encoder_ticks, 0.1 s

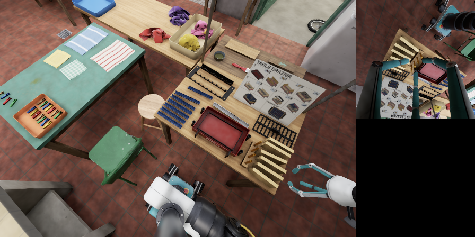R joints 30 111 -3 110 -55 93 108, 370 -370 322, 15 20 -97, -4 98 19, 43, tips 0 -28 199, 24 14 200, -24 14 200. Torso joints 290. Base. Camera 99 21 972, 35 22 -91, 53 -85 -1
2391,3315,2014,3300,1421,3102,3275,43,0,-28,199,24,14,200,-24,14,200,290,0,0,2048

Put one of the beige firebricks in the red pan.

2511,3256,1891,3305,1402,3110,3200,43,0,-28,200,25,14,200,-24,14,200,289,0,0,2048
